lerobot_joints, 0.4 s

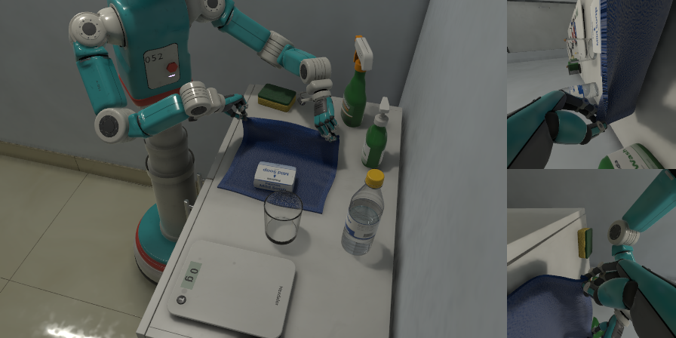R joints 49 9 -52 103 -109 69 105, 301 116 83, 38 47 -80, -65 75 13, 0, tips 12 35 79, 15 46 82, 4 29 80, -7 28 39, -15 27 35. L joints 37 45 -13 90 55 -54 -56, 464 268 82, 55 33 -77, -60 79 -9, 2, tips 11 -23 82, 16 -36 83, 4 -34 83, -6 -27 38, -14 -27 35. Torso joints 307. Camera 1060 -300 809, -60 35 -72, 50 86 1
{"right_j1.pos": 49.1, "right_j2.pos": 9.2, "right_j3.pos": -51.6, "right_j4.pos": 102.7, "right_j5.pos": -108.5, "right_j6.pos": 69.5, "right_j7.pos": 105.2, "right_grip.pos": 0, "right_thumb_x.pos": 12.0, "right_thumb_y.pos": 35.2, "right_thumb_z.pos": 79.5, "right_index_x.pos": 15.3, "right_index_y.pos": 46.3, "right_index_z.pos": 82.3, "right_middle_x.pos": 3.9, "right_middle_y.pos": 29.3, "right_middle_z.pos": 80.3, "right_ring_x.pos": -7.0, "right_ring_y.pos": 27.9, "right_ring_z.pos": 38.6, "right_little_x.pos": -14.6, "right_little_y.pos": 26.7, "right_little_z.pos": 35.2, "left_j1.pos": 36.6, "left_j2.pos": 45.4, "left_j3.pos": -13.5, "left_j4.pos": 89.8, "left_j5.pos": 54.8, "left_j6.pos": -54.5, "left_j7.pos": -55.8, "left_grip.pos": 3, "left_thumb_x.pos": 10.5, "left_thumb_y.pos": -22.9, "left_thumb_z.pos": 82.3, "left_index_x.pos": 16.1, "left_index_y.pos": -35.8, "left_index_z.pos": 83.2, "left_middle_x.pos": 4.2, "left_middle_y.pos": -34.2, "left_middle_z.pos": 82.6, "left_ring_x.pos": -6.2, "left_ring_y.pos": -27.4, "left_ring_z.pos": 38.4, "left_little_x.pos": -14.0, "left_little_y.pos": -27.1, "left_little_z.pos": 35.0, "t1.pos": 307.4}

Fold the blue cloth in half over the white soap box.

{"right_j1.pos": 49.0, "right_j2.pos": 9.6, "right_j3.pos": -51.4, "right_j4.pos": 102.8, "right_j5.pos": -108.2, "right_j6.pos": 69.5, "right_j7.pos": 104.8, "right_grip.pos": 0, "right_thumb_x.pos": 10.1, "right_thumb_y.pos": 33.6, "right_thumb_z.pos": 80.2, "right_index_x.pos": 14.9, "right_index_y.pos": 43.9, "right_index_z.pos": 81.7, "right_middle_x.pos": 4.1, "right_middle_y.pos": 30.8, "right_middle_z.pos": 81.1, "right_ring_x.pos": -7.0, "right_ring_y.pos": 26.9, "right_ring_z.pos": 39.8, "right_little_x.pos": -13.6, "right_little_y.pos": 26.6, "right_little_z.pos": 36.3, "left_j1.pos": 36.6, "left_j2.pos": 45.3, "left_j3.pos": -13.5, "left_j4.pos": 89.8, "left_j5.pos": 54.8, "left_j6.pos": -54.4, "left_j7.pos": -55.8, "left_grip.pos": 0, "left_thumb_x.pos": 10.4, "left_thumb_y.pos": -25.8, "left_thumb_z.pos": 81.4, "left_index_x.pos": 14.9, "left_index_y.pos": -33.0, "left_index_z.pos": 82.1, "left_middle_x.pos": 4.4, "left_middle_y.pos": -33.7, "left_middle_z.pos": 82.6, "left_ring_x.pos": -6.1, "left_ring_y.pos": -26.9, "left_ring_z.pos": 41.2, "left_little_x.pos": -13.9, "left_little_y.pos": -26.4, "left_little_z.pos": 37.8, "t1.pos": 307.4}
